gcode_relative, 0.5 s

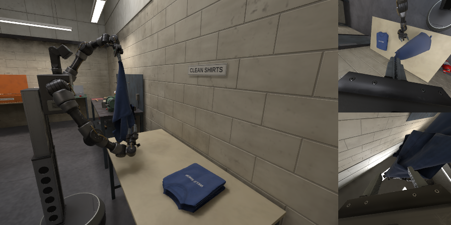R 541 -232 276, 26 72 64, -44 68 -58, 71. L 513 -38 834, 5 -53 -85, -4 85 -53, 4. Base. Camera 203 -1465 722, 48 85 -24, 87 -49 2

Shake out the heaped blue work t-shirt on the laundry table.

T2 G91 G1 X0.0 Y0.0 Z0.0 A0.0 B0.0 C0.0 S5.2
